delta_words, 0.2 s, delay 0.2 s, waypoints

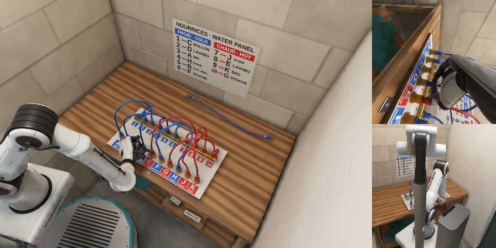R -213 1052 639, 57 52 63, -72 -6 69, 1, tips 21 51 154, 27 81 158, 9 64 89, -14 61 80, -31 60 72. Base. Camera 1124, 0 80 59, 100 0 0

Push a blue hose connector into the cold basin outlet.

R left 2 down 2 tipaway 0 open 1t500499500i500502500m500500500r499500499l501499500 B500500500
